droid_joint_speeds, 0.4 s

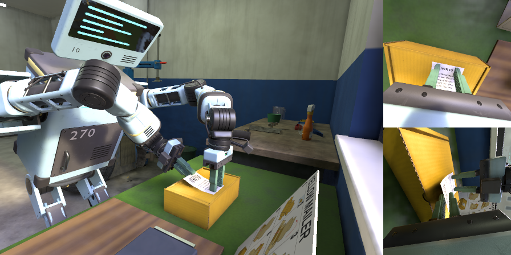R joints 134 -12 -122 104 -139 88 41, 513 84 100, 89 0 -46, 46 0 89, 10. L joints 131 12 -115 67 -69 75 49, 611 86 88, 0 0 -100, 0 -100 0, 34. Torso joints 379. Base. Camera 863 -469 375, -53 83 -18, 84 54 5

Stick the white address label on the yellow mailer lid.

[0.00, 0.01, 0.20, 0.26, 0.05, 0.32, 0.02, 0.91, 0.01, 0.00, 0.00, 0.00, 0.00, 0.00, 0.00, 0.69, -0.003, 0.000, 0.000, 0.000]
